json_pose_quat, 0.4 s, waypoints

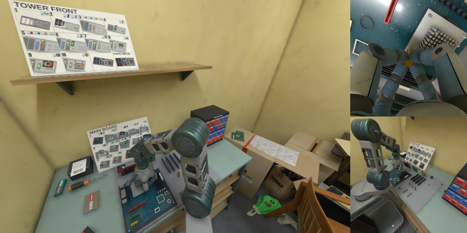R 442 62 83, 0 1 -100, 96 -29 0, 9, tips 0 -14 156, 14 0 156, 0 14 156, -14 0 156. Base. Camera 19 118 739, 76 -44 -48, -50 -87 0
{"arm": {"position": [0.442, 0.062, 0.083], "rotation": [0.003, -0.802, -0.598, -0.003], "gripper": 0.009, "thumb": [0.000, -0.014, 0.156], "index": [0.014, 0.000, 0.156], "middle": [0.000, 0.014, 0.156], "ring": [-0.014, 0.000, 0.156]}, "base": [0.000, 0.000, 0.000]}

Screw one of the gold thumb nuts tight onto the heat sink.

{"arm": {"rotation": [0.003, -0.978, -0.209, -0.001], "gripper": 0.000, "thumb": [0.000, 0.010, 0.140], "index": [-0.022, 0.000, 0.127], "middle": [-0.001, -0.023, 0.126], "ring": [0.023, 0.000, 0.127]}}
